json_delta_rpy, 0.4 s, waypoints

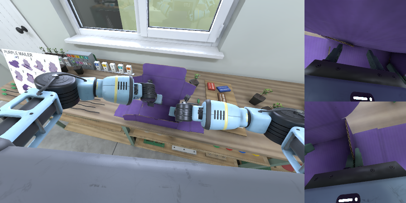R 508 -123 19, 52 -7 -85, -14 -99 0, 2. L 566 27 42, 44 -13 -89, -16 -99 6, 75. Base. Head 5 52. Camera 158 7 563, 62 5 -78, 9 -100 0

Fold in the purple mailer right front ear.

{"right": {"position": {"x": -0.2, "y": -1.7, "z": -12.0}, "rotation": {"roll": -0.3, "pitch": -0.1, "yaw": 0.2}, "grip": 0.00}, "left": {"position": {"x": -28.1, "y": 16.5, "z": 62.6}, "rotation": {"roll": 0.7, "pitch": 2.2, "yaw": 0.0}, "grip": 0.29}, "base": {"forward": 0.1, "left": -0.1, "turn_left": 0.0}}
